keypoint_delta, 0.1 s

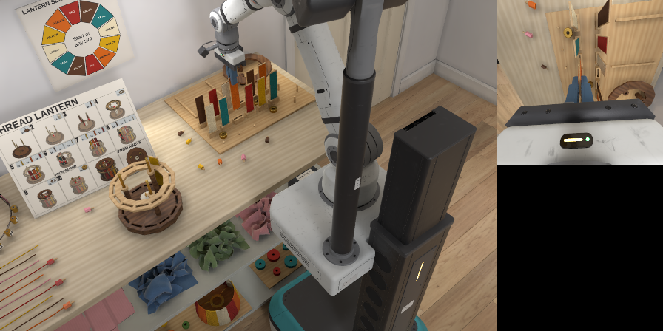R -131 899 1256, 0 100 0, -59 -1 81, 4. Base. Camera 1092, -6 72 69, 100 9 0

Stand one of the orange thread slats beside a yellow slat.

R499444499498500503504500496 B500500500
